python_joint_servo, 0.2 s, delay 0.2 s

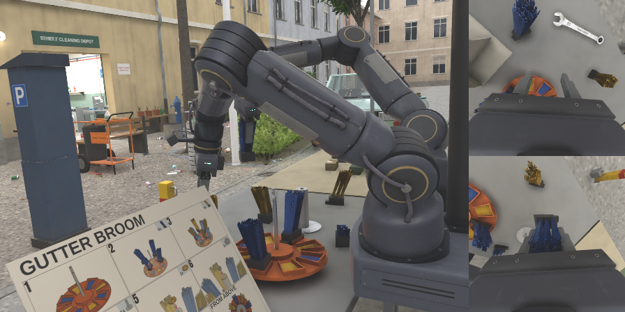R joints 2 39 35 77 -57 82 -7, 564 -153 316, 22 -22 -95, 71 -64 31, 44. L joints 19 45 47 94 -64 64 92, 537 134 202, 21 0 -98, 63 -76 14, 58. Torso joints 569. Base. Camera -47 905 473, 52 -84 -18, -85 -52 -6
right.servo_j([0.028, 0.673, 0.619, 1.349, -0.999, 1.426, -0.114])
right.gripper.move(0.044)
left.servo_j([0.325, 0.791, 0.827, 1.641, -1.120, 1.122, 1.606])
left.gripper.move(0.058)
torso.move(0.569)
base.move(0.000, 0.000, 0.000)

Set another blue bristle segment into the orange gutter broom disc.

right.servo_j([-0.052, 0.512, 0.726, 1.646, -0.894, 1.403, -0.055])
right.gripper.move(0.026)
left.servo_j([0.447, 0.896, 0.877, 1.365, -1.087, 1.276, 0.783])
